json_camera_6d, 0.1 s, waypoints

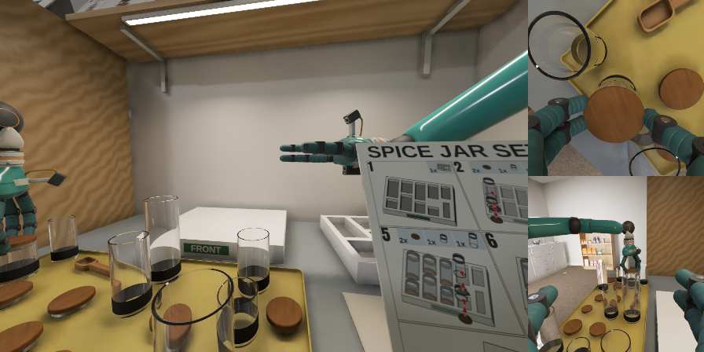R 62 -48 338, -99 0 -14, -14 -6 99, 120, tips 0 -69 146, 12 68 147, -12 68 147. L -503 127 350, -1 99 12, 62 10 -78, 51, tips 0 33 144, 12 -35 146, -12 -35 146. Base. Camera 237, 0 -100 -8
{"right": {"position": [0.062, -0.048, 0.338], "rotation": [0.006, -0.998, -0.063, -0.137, -0.064, 0.989], "gripper": 0.120, "thumb": [0.000, -0.069, 0.146], "index": [0.012, 0.068, 0.147], "middle": [-0.012, 0.068, 0.147]}, "left": {"position": [-0.503, 0.127, 0.350], "rotation": [0.788, -0.064, 0.612, 0.616, 0.104, -0.781], "gripper": 0.051, "thumb": [0.000, 0.033, 0.144], "index": [0.012, -0.035, 0.146], "middle": [-0.012, -0.035, 0.146]}, "base": [0.000, 0.000, 0.000]}

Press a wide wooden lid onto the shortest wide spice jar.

{"right": {"position": [0.061, -0.047, 0.339], "rotation": [0.011, -0.998, -0.064, -0.131, -0.065, 0.989], "gripper": 0.119, "thumb": [0.000, -0.069, 0.145], "index": [0.012, 0.068, 0.147], "middle": [-0.012, 0.068, 0.147]}, "left": {"position": [-0.503, 0.112, 0.349], "rotation": [0.789, -0.059, 0.612, 0.615, 0.096, -0.783], "gripper": 0.037, "thumb": [0.000, -0.005, 0.128], "index": [0.012, -0.001, 0.136], "middle": [-0.012, -0.001, 0.136]}, "base": [0.000, 0.000, 0.000]}
